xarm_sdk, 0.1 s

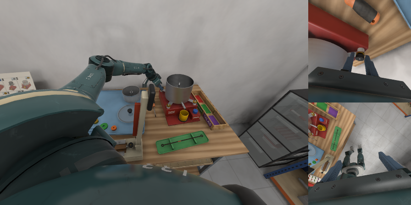R 369 -191 1387, 0 0 -100, 0 -100 0, 110. L 641 440 963, 49 -21 -85, 40 92 0, 31. Base. Head 39 43. Camera 93 54 1422, 57 46 -68, 63 -77 0
right.set_servo_cartesian([368.7, -191.5, 1387.3, 180.0, 0.0, 0.1])
right.set_gripper_position(850)
left.set_servo_cartesian([641.4, 439.6, 963.0, 179.8, 32.1, 156.4])
left.set_gripper_position(242)
base.move(0.0, 0.0, 0.0)
head.move(39.4, 42.8)

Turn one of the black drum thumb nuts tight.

right.set_servo_cartesian([369.5, -192.6, 1386.8, 180.0, 0.0, 0.1])
left.set_servo_cartesian([665.6, 427.6, 962.8, 180.1, 32.0, 156.2])
left.set_gripper_position(238)
base.move(0.0, -0.2, 0.0)
